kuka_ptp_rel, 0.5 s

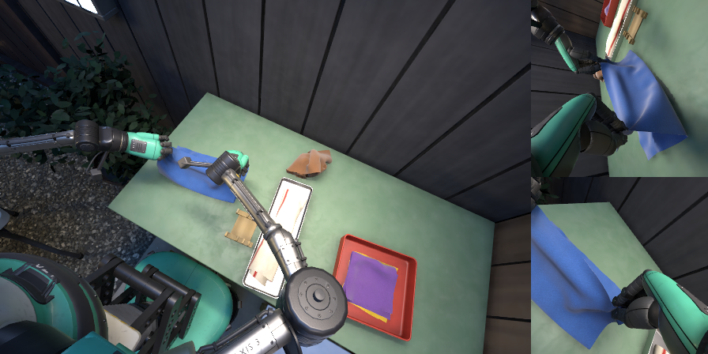R joints 78 42 -94 102 51 -57 51, 508 -84 859, -11 -4 -99, 93 34 -11, 0, tips 14 43 125, 24 51 126, 3 52 127, -12 47 122, -27 49 109. L joints 33 60 -51 116 56 -36 -43, 480 147 859, 54 6 -84, -17 98 -4, 0, tips 13 -41 124, 21 -49 125, 3 -49 127, -13 -47 122, -28 -49 109. Torso joints 287. Base. Camera 238 -305 1560, 41 15 -90, 45 -89 5

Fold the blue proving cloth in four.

R: PTP_REL {A1 0.96, A2 -10.36, A3 -1.05, A4 -18.51, A5 12.97, A6 -0.60, A7 -13.68}
L: PTP_REL {A1 3.75, A2 -5.09, A3 -1.53, A4 -10.79, A5 11.83, A6 -1.73, A7 -8.09}
SET_torso({t1 -0.9})
